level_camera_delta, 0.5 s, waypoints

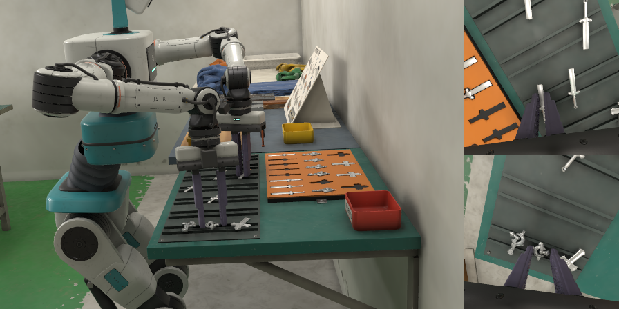R -71 467 1195, 2 99 -14, 98 0 18, 35. L 2 468 1555, 0 100 0, -93 0 36, 10. Base. Camera 1291, -2 26 97, 100 6 0

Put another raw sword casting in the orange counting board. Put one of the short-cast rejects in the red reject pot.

R501492500500500500490 L500492500500501500490 B500500500
